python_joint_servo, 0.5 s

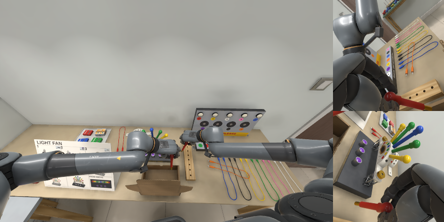R joints 34 81 -75 123 27 -19 21, 486 -202 168, 24 -8 -97, 51 86 6, 13, tips 17 32 123, 25 62 125, 6 61 124, -14 43 56. L joints 56 51 -83 129 47 -33 9, 385 -83 242, 11 -18 -98, -2 98 -18, 13, tips 17 -32 123, 25 -61 125, 6 -61 124, -14 -43 56. Torso joints 814. Base. Camera 132 -14 776, 73 -13 -67, -17 -99 0
right.servo_j([0.597, 1.422, -1.316, 2.140, 0.473, -0.339, 0.360])
right.gripper.move(0.013)
right.move_thumb(0.017, 0.032, 0.123)
right.move_index(0.025, 0.062, 0.125)
right.move_middle(0.006, 0.061, 0.124)
right.move_ring(-0.014, 0.043, 0.056)
left.servo_j([0.980, 0.894, -1.453, 2.258, 0.814, -0.584, 0.164])
left.gripper.move(0.013)
left.move_thumb(0.017, -0.032, 0.123)
left.move_index(0.025, -0.061, 0.125)
left.move_middle(0.006, -0.061, 0.124)
left.move_ring(-0.014, -0.043, 0.056)
torso.move(0.814)
base.move(0.000, 0.000, 0.000)

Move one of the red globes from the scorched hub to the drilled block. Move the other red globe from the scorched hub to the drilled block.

right.servo_j([0.674, 1.448, -1.443, 2.157, 0.395, -0.361, 0.194])
right.gripper.move(0.000)
right.move_thumb(0.020, 0.054, 0.115)
right.move_index(0.024, 0.049, 0.121)
right.move_middle(0.006, 0.051, 0.120)
right.move_ring(-0.013, 0.043, 0.056)
left.servo_j([1.301, 0.697, -1.740, 2.054, 1.446, -0.211, -0.607])
left.gripper.move(0.000)
left.move_thumb(0.021, -0.059, 0.112)
left.move_index(0.024, -0.046, 0.119)
left.move_middle(0.006, -0.050, 0.119)
left.move_ring(-0.013, -0.042, 0.057)
